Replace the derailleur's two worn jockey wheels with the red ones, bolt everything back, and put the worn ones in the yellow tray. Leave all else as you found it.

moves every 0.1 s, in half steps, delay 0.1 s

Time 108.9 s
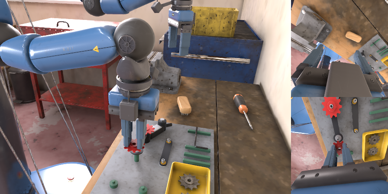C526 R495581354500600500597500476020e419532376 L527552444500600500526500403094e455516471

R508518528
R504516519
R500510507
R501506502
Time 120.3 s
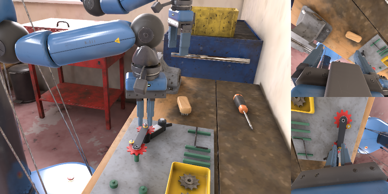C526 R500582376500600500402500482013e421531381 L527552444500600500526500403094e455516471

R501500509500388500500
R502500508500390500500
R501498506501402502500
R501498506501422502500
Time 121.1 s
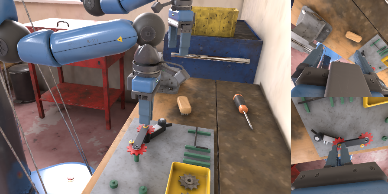C526 R501581379500600500475499403013e422531381 L527552444500600500526500403094e455516471

hold
R492500491502506499500
R485500479502512499500
R478500467500518500500
R473500455500522500500
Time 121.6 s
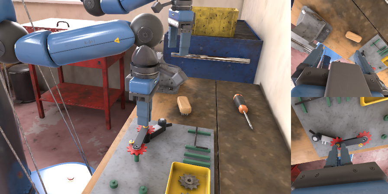C526 R499582377500600500471500404013e420531381 L527552444500600500526500403094e455516471

R469502453500524500500
R470502455498524501500
R477500462498518501500
R483500473500512500500
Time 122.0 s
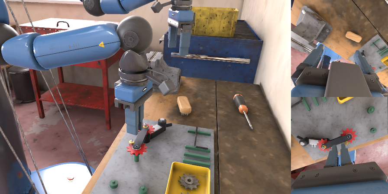C526 R493582367500600500455500411013e415532379 L527552444500600500526500403094e455516471

R492500486500508500500
hold
hold
R498502501
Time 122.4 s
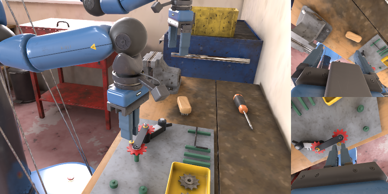C526 R491582363500600500449500414013e414533379 L527552444500600500526500403094e455516471

R498504501
R500508500
R500510500
R500510500
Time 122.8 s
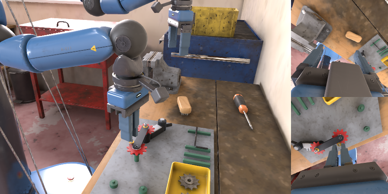C526 R491583363500600500449500414013e413533379 L527552444500600500526500403094e455516471

R500510500
R500508500
R500506500
hold
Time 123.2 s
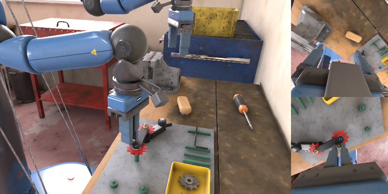C526 R491585363500600500449500414013e413533379 L527552444500600500526500403094e455516471

hold
R498498501499500498497
R498498501499500498496
R500500500
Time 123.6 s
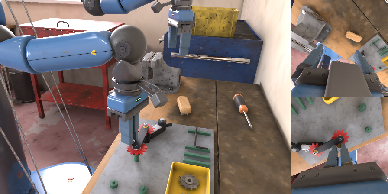C526 R491586363500600500449500414013e413533379 L527552444500600500526500403094e455516471

hold
R500500500500500500497
hold
hold
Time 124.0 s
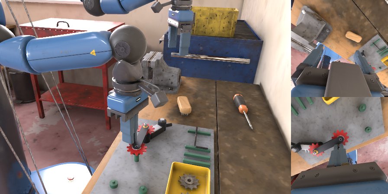C526 R491586363500600500449500414003e413533379 L527552444500600500526500403094e455516471

hold
R500496500
R500490500
R504488502
R506488506
R513492511
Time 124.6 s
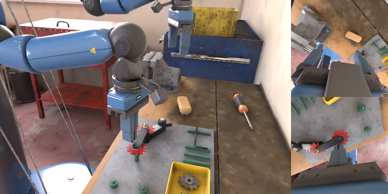C526 R492584363500600500449500414003e413533379 L527552444500600500526500403094e455516471

R521496515
R519500516
R514504512
R507506508
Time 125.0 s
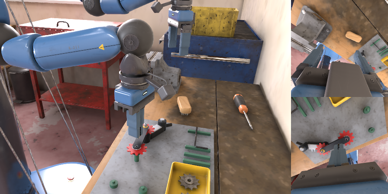C526 R495583366500600500449500414003e416532379 L527552444500600500526500403094e455516471

hold
R500500500
hold
hold
R500500500
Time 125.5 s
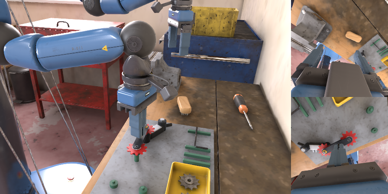C526 R496584367500600500449500414003e417532379 L527552444500600500526500403094e455516471

R500502500500500500517
hold
hold
hold
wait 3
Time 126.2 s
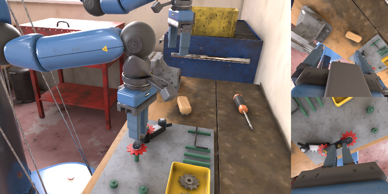C526 R496585367500600500449500414020e417532379 L527552444500600500526500403094e455516471

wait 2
R500500500
R500502500
R500502500500500500497
hold
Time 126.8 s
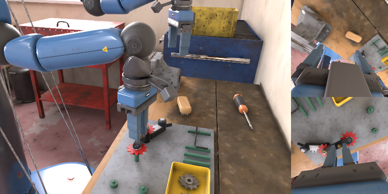C526 R496585367500600500449500414020e417532379 L527552444500600500526500403094e455516471

hold
hold
R500500500500500500496
hold
R500500500500500500497
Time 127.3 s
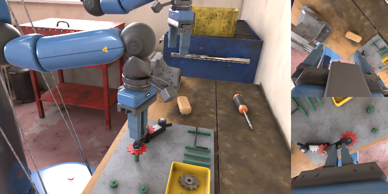C526 R496585367500600500449500414015e417532379 L527552444500600500526500403094e455516471

hold
R499500498500500500497
hold
hold
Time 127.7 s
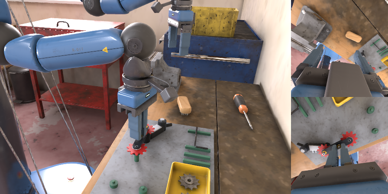C526 R496585367500600500449500414012e417532379 L527552444500600500526500403094e455516471

hold
R500498500500500500496
R500498500500500500509
R500494500
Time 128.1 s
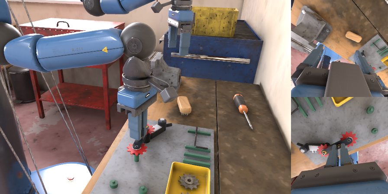C526 R496585367500600500449500414012e417532379 L527552444500600500526500403094e455516471

R500490500
R501488502
R500488500
R495490491
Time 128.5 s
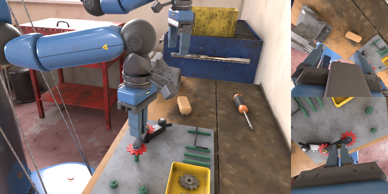C526 R496583367500600500449500414012e417532379 L527552444500600500526500403094e455516471

R491492485
R487496478
R485500474
R487502478
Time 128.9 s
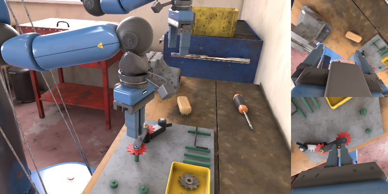C526 R494582363500600500449500414012e416532379 L527552444500600500526500403094e455516471

R491500485
R495500491
hold
hold
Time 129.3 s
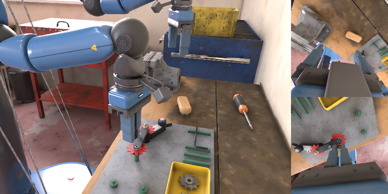C526 R492582360500600500449500414012e415532378 L527552444500600500526500403094e455516471

hold
R502502499
R505506497
R507510496
R509512495
